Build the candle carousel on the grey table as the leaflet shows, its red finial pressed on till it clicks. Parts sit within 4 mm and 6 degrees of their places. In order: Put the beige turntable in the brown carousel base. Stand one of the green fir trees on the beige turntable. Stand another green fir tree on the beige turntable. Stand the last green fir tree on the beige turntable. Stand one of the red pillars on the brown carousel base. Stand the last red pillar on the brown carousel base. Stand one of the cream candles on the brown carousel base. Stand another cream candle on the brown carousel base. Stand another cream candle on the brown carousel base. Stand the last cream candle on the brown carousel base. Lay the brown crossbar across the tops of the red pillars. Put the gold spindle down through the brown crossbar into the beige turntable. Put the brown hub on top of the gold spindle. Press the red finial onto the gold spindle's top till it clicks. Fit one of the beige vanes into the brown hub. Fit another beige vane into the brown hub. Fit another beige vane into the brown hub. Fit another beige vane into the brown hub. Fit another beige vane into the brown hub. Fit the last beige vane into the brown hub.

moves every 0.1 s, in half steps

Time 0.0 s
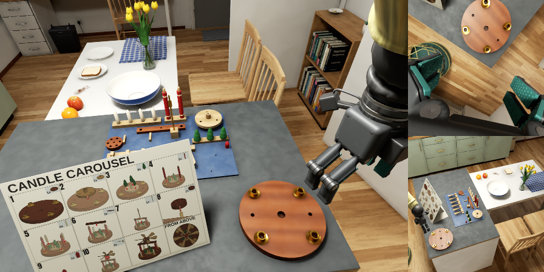C544 R558591318500600500591500541112e491457254

hold
B505500503
B518500512
B533501522
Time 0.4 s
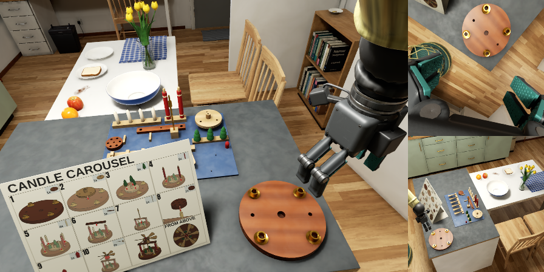C544 R553591323500600501590500543112e488456257

R491504512 B543501529
B548501531
B545501530
B537501525
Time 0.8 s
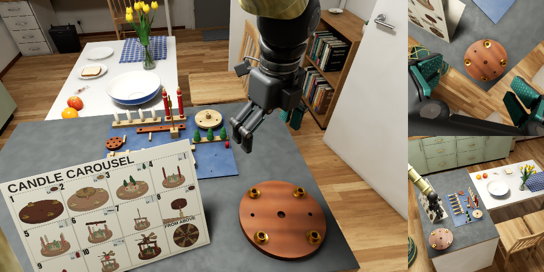C544 R527591349500600500586500551112e470457276

B522500514
R504498493 B510500501
B507500488
B511500472
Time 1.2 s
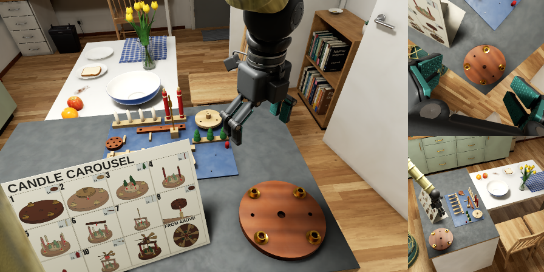C544 R527591352500600500586500550112e466457282

R499500502 B518499457
R498502506 B523499445
R502502501 B527499438
B529498431
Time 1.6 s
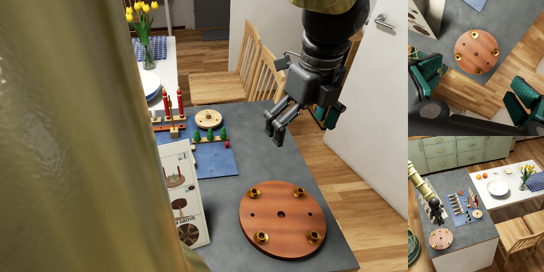C544 R551591348500600500594500535112e477456288

R503498497 B530498428
B529498433
B527498439
R496498499 B523499447
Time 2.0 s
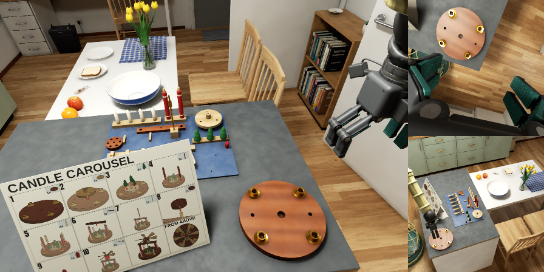C544 R578591337500600500599500515112e495456293

R496498499 B517499461
B511499474
R496498499 B505500488
R496498501
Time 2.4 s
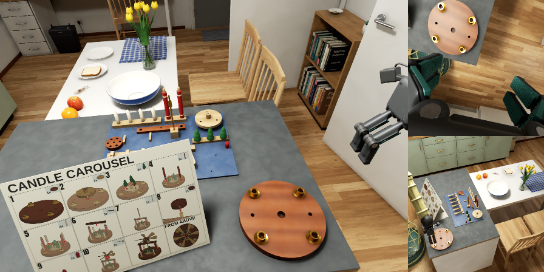C544 R585591333500600500600500509112e501456294

hold
hold
hold
hold
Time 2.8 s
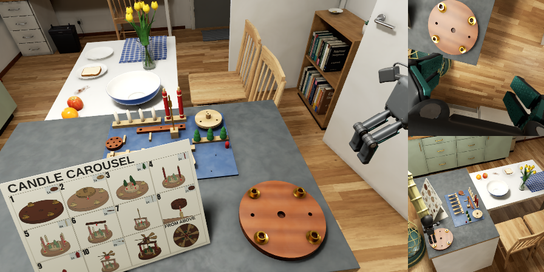C544 R585591333500600500600500509112e501456295

R499500504
R498504514502500499500
R496512530505498497500
R496518547505498495500
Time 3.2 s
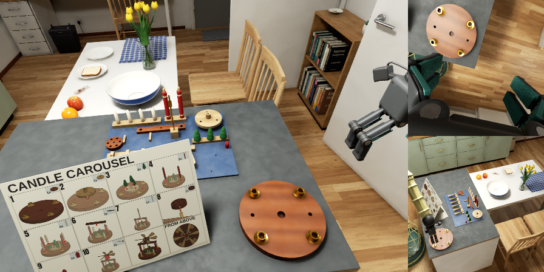C544 R585593337502600502600498510112e502457296

R496524563507498496500
R490528578512496495500
R486534591514496493500e513518528
R481540603516498494500e513524537
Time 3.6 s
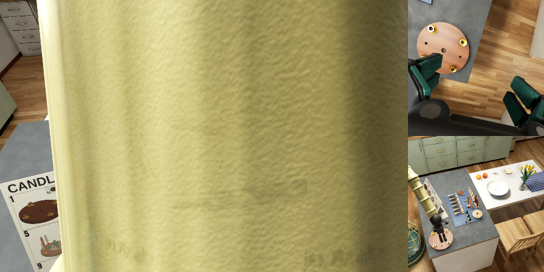C544 R583600356506599510599493511112e504461302

R471546616520498495500e519526536
R462548628522500494500e524526535
R451552636524500494500e527530538
R442554642526502497500e530534541
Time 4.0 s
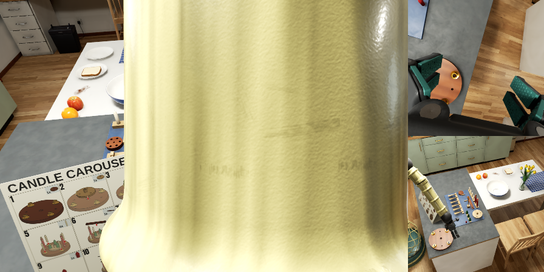C544 R574611384509596525599488510112e507468311

R433554644529506499500e532538542
R422552645531508502500
R412552644530512504500
R405548638530516506500
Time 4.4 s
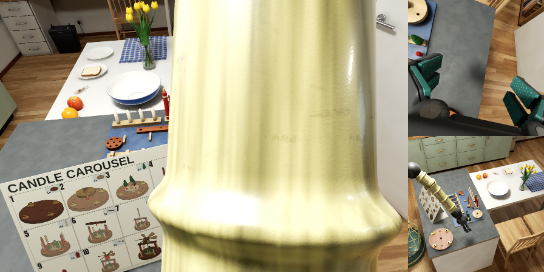C544 R559622412511590541599488501112e512478322

R402544629531520508500
R400536620530526512500
R402530611527530515500e551556541
R403528600523532516500e556560538
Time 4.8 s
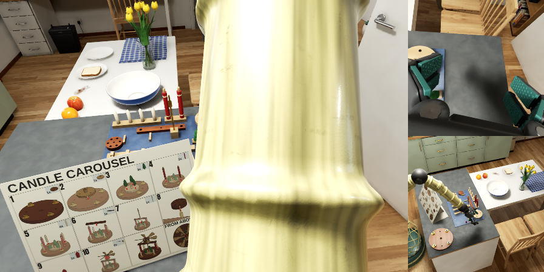C544 R535631442514581558598499478112e517490332

R409524585518536517500e565562534
R416518573513540520500e568566533
R428514562511542522500e560566530
R435514549506544522500e544566530
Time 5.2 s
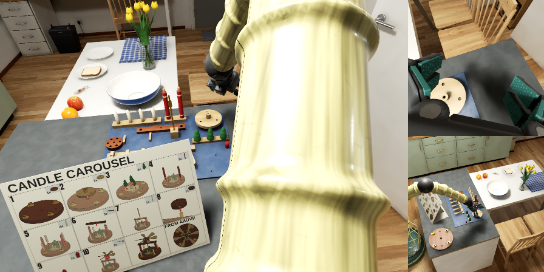C544 R518636456521578559585516449112e527504340

R439512535502546523500e536564528
R448508523496544524500e533562523
R455508513491544525500e532560519
R464506503489542524500e533558517
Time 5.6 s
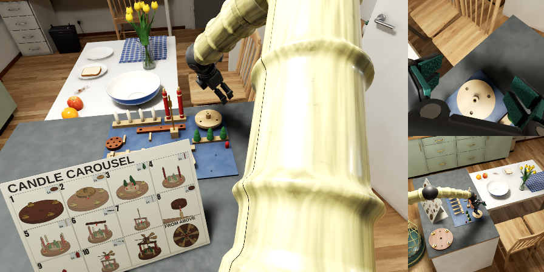C544 R507638461525585547559526423112e534518345

R469504498486540523500e531556515
R473504493482538522500e530556512
R476500488481534524500e530550510
R479498484482532522500e527544507
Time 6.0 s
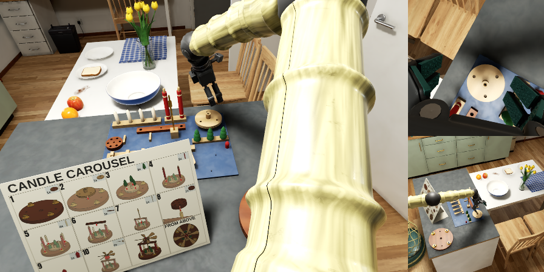C544 R502638459520594529530522407112e541530348

R486494484480528522500e525544507
R486494482480524520500e524540504
R490492483481522518500e520536503
R491490485483518516500e516528502
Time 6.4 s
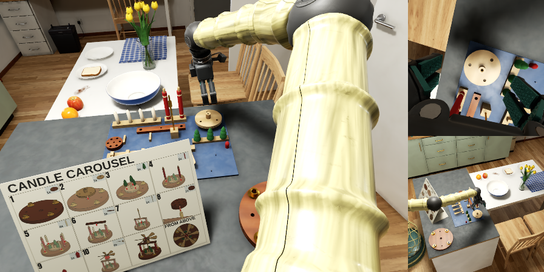C544 R500637456510599511509510401112e546538349

R493490486484514514500e516530502
R495490488486512513500
R496494491489510511500
R496494493492506508500
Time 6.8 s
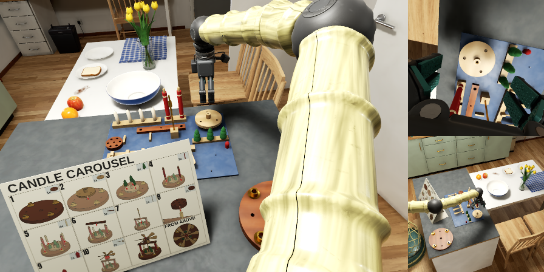C544 R499635453502600502501502400112e548543349

R499496496495504503500
hold
R498498499500500500500
hold
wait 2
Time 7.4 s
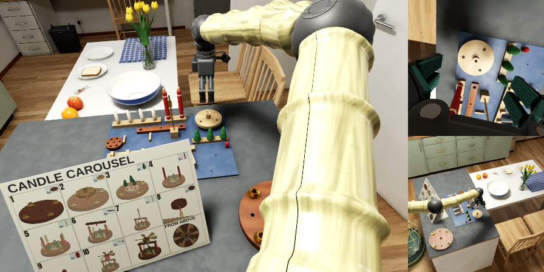C544 R499635453500600500499500400112e549543349

R498494499500496500500
R498494499500492500460
R498516499500488500460
R498544499500488500460
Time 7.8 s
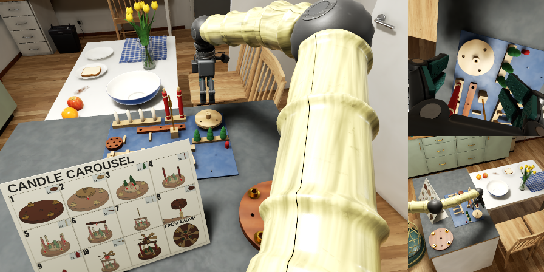C544 R499635453500600500505500400098e548544349

R500560500500490500460
R500558500502492501466
R498546499
R499530498
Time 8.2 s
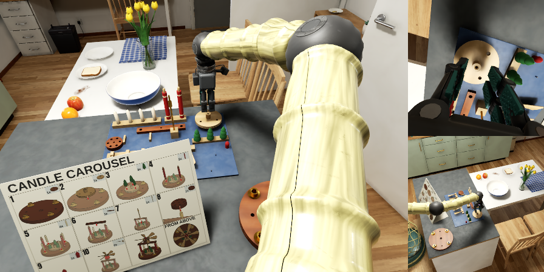C544 R499648453500600500510500401039e548551350

R498512499500500500500
hold
hold
R501500498
R501502498
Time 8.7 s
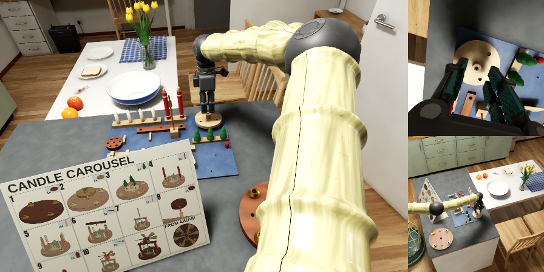C544 R499649453500600500510500401039e548552351

R502516499
R502530499
R502538501
R502538501
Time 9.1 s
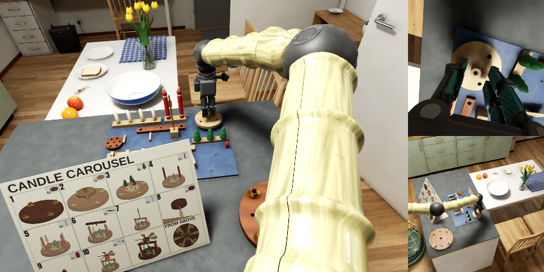C544 R500655453500600500510500401039e547555351

R501532498
R499522498
R498510499
hold
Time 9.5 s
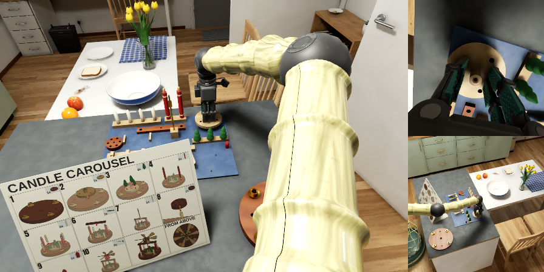C544 R500661453500600500510500401039e547558352

hold
R500498500500500500473
hold
hold
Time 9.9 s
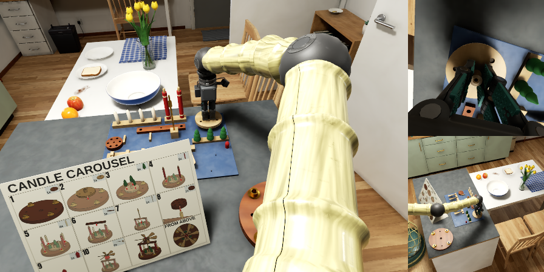C544 R500660453500600500510500401016e547558352

hold
hold
R500500500500500500495
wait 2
R498480499
R499456498
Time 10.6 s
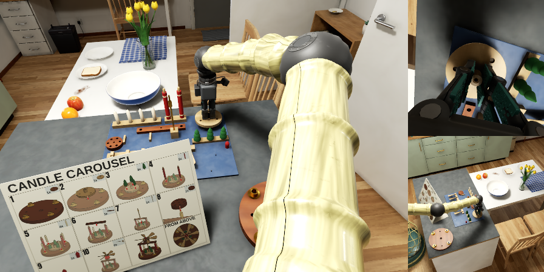C544 R500658453500600500510500401016e547558352

R503432490
R508424477
R523428452500502500500
R536440427
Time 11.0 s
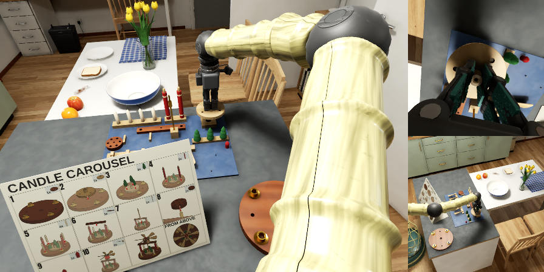C544 R503643446500600501510501400016e555547347

R545456410498502501500
R547470403498504501500
R547482403
R547488401498502499500
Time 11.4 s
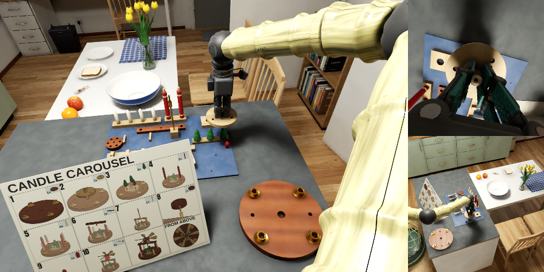C544 R513637425500600501508501400016e575537334

R548496399496504499500
R548498399
R548502399498502499500
R548506399498504499500
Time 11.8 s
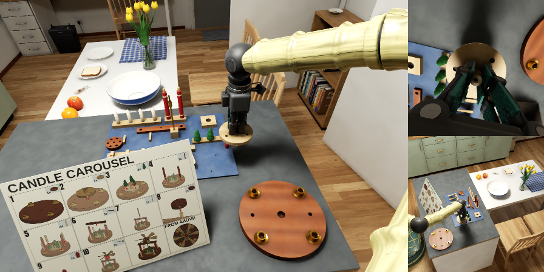C544 R524637403500600501506501400016e592533319

R547508401
R547510401498502499500
R547514401498504499500
R548518399
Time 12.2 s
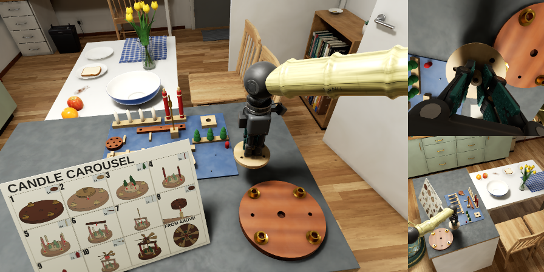C544 R534640381500600501503501400016e608535302

R545518400498502499500
R544520404498504499500
R546526405
R546530405498502499500
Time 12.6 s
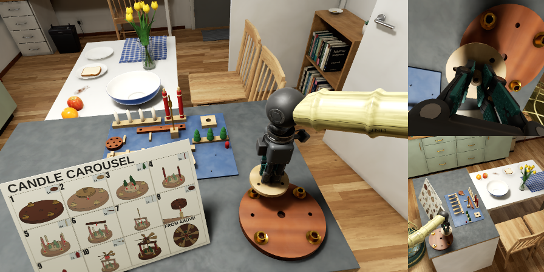C544 R544645360500600501501501400016e621544282

R540532413498502499500
R534534426498502499500
R524534450
R512530472
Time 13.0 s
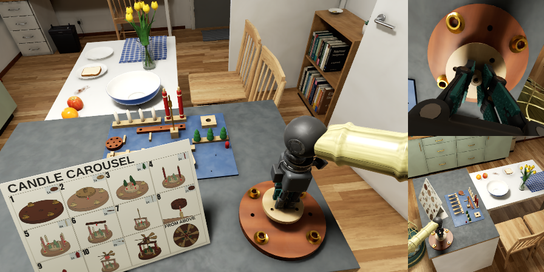C544 R551652347500600500500500400016e630556265

R504516486
R501504496501502498500
hold
R498498499500500500500
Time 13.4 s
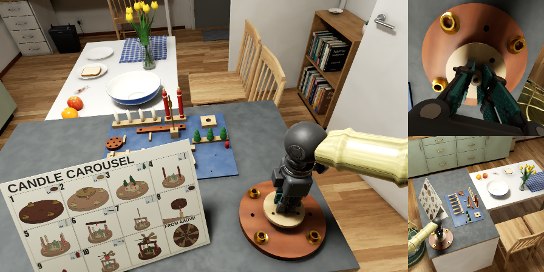C544 R551654346500600500499500400016e630558264

hold
R499502502
R501506502
R501508502501500498500
